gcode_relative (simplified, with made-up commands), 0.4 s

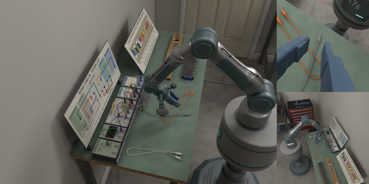R 431 -10 129, -55 -28 -79, -39 92 -6, 30. Base. Camera 252 995 1328, 26 -63 -73, -94 -33 -5

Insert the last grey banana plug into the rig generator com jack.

G91 G1 X-36.5 Y-22.6 Z-30.2 A-0.4 B16.2 C0.5 S31.9
